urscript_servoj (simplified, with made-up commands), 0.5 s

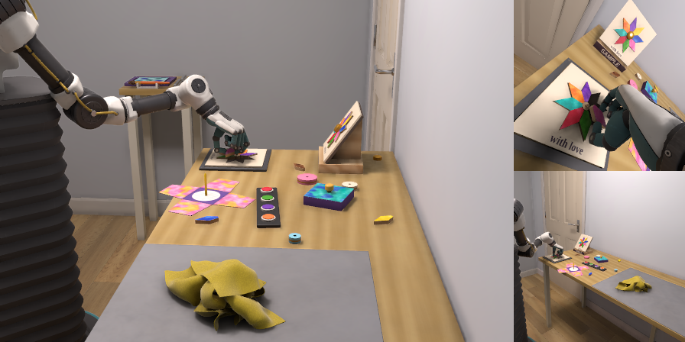R joints 30 -6 64 -34 -69 48, 588 -257 22, -4 -4 -100, 74 -67 0, 12, tips 17 26 106, 18 62 108, 6 44 67, -10 41 59, -22 41 54. Torso joints 388. Base. Camera -302 -1683 568, 53 78 -33, 82 -57 -1
servoj([0.5267, -0.0966, 1.1110, -0.5942, -1.2077, 0.8444])
rq_move(222)
set_thumb([0.017, 0.026, 0.106])
set_index([0.018, 0.062, 0.108])
set_middle([0.006, 0.044, 0.067])
set_ring([-0.010, 0.041, 0.059])
set_little([-0.022, 0.041, 0.054])
set_torso([0.388])
set_base([0.000, 0.000, 0.0000])

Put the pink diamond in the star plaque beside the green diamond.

servoj([0.5231, -0.0953, 1.0991, -0.6040, -1.1922, 0.8630])
rq_move(229)
set_index([0.018, 0.058, 0.106])
set_base([0.000, 0.000, 0.0001])
